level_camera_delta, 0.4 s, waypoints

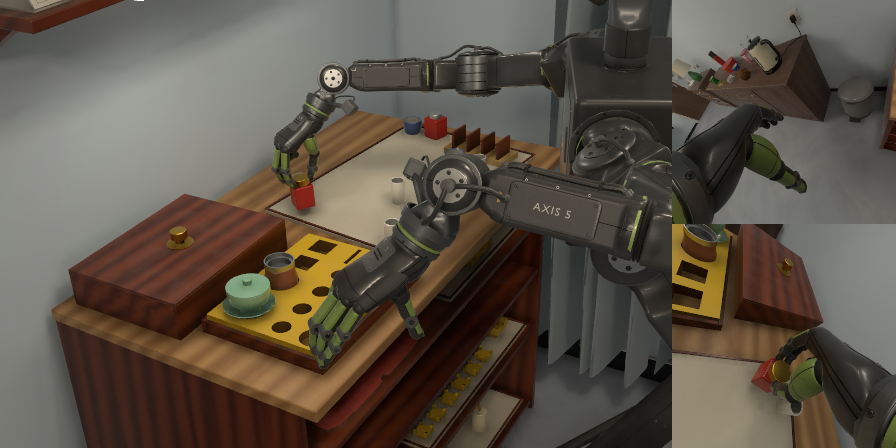R -129 860 1756, -1 100 0, -89 -1 -46, 30, tips 14 20 124, 25 65 126, 6 66 126, -10 42 56, -22 42 51. L 1 653 893, 0 100 0, 98 0 21, 96, tips 15 12 123, 21 -106 124, 4 -106 125, -13 -107 122, -28 -104 102. Base. Camera 1750, -3 49 87, 100 6 0

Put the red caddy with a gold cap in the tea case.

R503470492500500500485t504524494i498486495m499489495r500500500l501499500 L500500500500501500500 B500500500
